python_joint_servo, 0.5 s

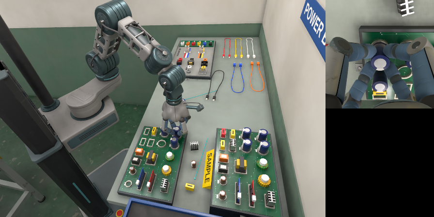R joints -13 93 31 103 1 47 110, 287 -351 868, -1 0 -100, -98 18 1, 23, tips 0 -20 156, 21 0 156, 0 22 156, -21 0 157. Torso joints 582. Base. Camera -80 -801 1531, 42 60 -68, 75 -65 -12
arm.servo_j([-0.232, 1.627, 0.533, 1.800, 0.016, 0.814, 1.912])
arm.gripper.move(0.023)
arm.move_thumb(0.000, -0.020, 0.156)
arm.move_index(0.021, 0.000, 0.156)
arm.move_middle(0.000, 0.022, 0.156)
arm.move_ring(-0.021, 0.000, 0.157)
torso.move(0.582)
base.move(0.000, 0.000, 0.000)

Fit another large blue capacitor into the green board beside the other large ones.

arm.servo_j([-0.227, 1.621, 0.568, 1.801, 0.015, 0.779, 1.913])
arm.gripper.move(0.008)
arm.move_thumb(0.000, 0.004, 0.142)
arm.move_index(-0.015, 0.000, 0.131)
arm.move_middle(0.000, -0.016, 0.128)
arm.move_ring(0.017, 0.000, 0.129)
